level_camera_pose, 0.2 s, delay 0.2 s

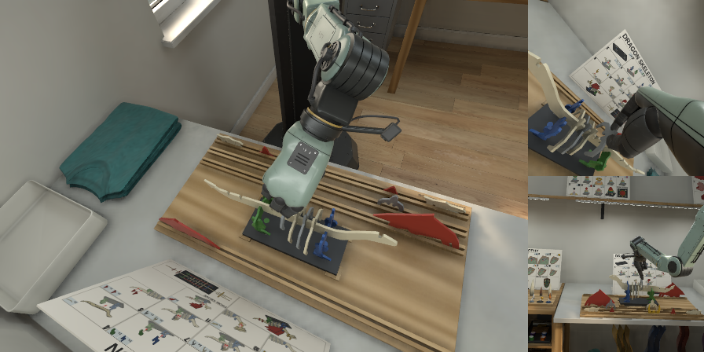R -21 467 234, -28 95 13, -50 -3 -87, 2, tips 20 40 148, 22 68 150, 8 54 76, -13 51 67. Base. Camera 656, -12 84 53, 99 14 0
R495617309472595513450497413002t500500500i500500500m500500500r500500500 B500500500

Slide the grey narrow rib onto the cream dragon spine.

R495619309472595513450497413000t501509498i501491497
